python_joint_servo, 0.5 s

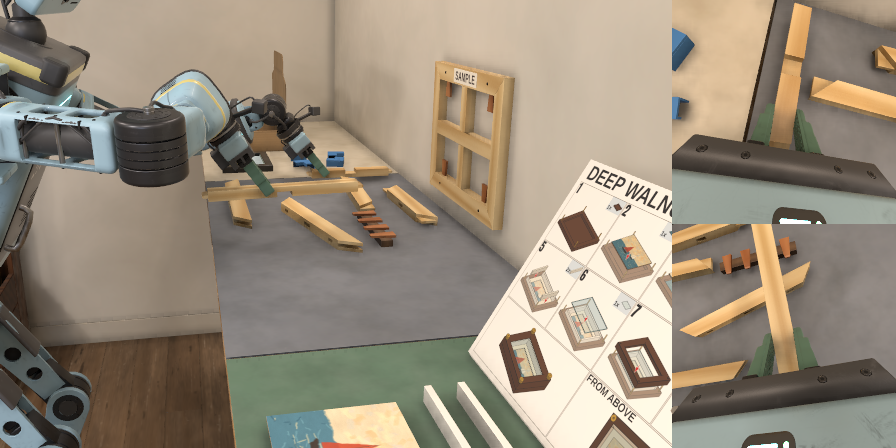R joints 113 39 -84 121 -124 89 81, 527 -136 119, 57 1 -82, 1 -100 -1, 27. L joints 76 27 -24 70 -148 73 10, 733 348 29, 62 -2 -78, -2 -100 0, 27. Torso joints 419. Base. Camera 384 -1430 459, 20 93 -30, 98 -21 1
right.servo_j([1.965, 0.679, -1.462, 2.120, -2.166, 1.556, 1.413])
right.gripper.move(0.027)
left.servo_j([1.327, 0.474, -0.423, 1.224, -2.583, 1.276, 0.178])
left.gripper.move(0.027)
torso.move(0.419)
base.move(0.000, 0.000, 0.000)

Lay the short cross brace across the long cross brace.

right.servo_j([1.966, 0.679, -1.462, 2.122, -2.166, 1.556, 1.414])
right.gripper.move(0.014)
left.servo_j([1.275, 0.576, -0.388, 1.522, -2.425, 1.446, 0.130])
left.gripper.move(0.015)
